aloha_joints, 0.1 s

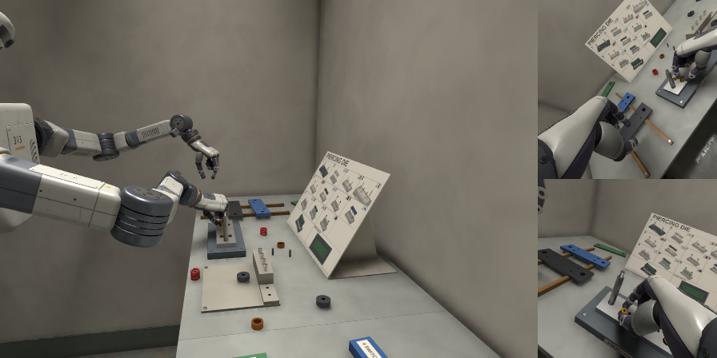R joints 69 8 -89 90 17 -66 99, 598 140 836, 24 34 -91, 97 -1 25, 1, tips 16 35 123, 16 57 125, 7 45 62, -10 43 56, -22 42 51. L joints 58 63 -44 94 80 -70 -6, 593 359 943, 0 0 -100, -88 47 0, 11, tips 15 -28 124, 15 -66 125, 6 -43 74, -10 -40 66, -21 -39 59. Torso joints 622. Base. Camera 431 -903 1209, 30 93 -22, 95 -31 0
[1.018, 1.106, -0.774, 1.634, 1.405, -1.228, -0.098, 0.12, 0.015, -0.028, 0.124, 0.015, -0.066, 0.125, 0.006, -0.043, 0.074, -0.010, -0.040, 0.066, -0.021, -0.039, 0.059, 1.208, 0.140, -1.560, 1.563, 0.294, -1.160, 1.734, 0.01, 0.016, 0.035, 0.123, 0.016, 0.057, 0.125, 0.007, 0.045, 0.062, -0.010, 0.043, 0.056, -0.022, 0.042, 0.051, 0.622, 0.000, 0.000, 0.000]

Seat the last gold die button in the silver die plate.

[1.018, 1.106, -0.774, 1.634, 1.405, -1.228, -0.098, 0.12, 0.015, -0.028, 0.124, 0.015, -0.065, 0.125, 0.006, -0.043, 0.074, -0.010, -0.040, 0.066, -0.021, -0.039, 0.059, 1.207, 0.143, -1.559, 1.569, 0.301, -1.165, 1.731, 0.01, 0.016, 0.040, 0.122, 0.017, 0.052, 0.123, 0.007, 0.045, 0.062, -0.010, 0.043, 0.056, -0.022, 0.042, 0.051, 0.622, 0.000, 0.000, 0.000]
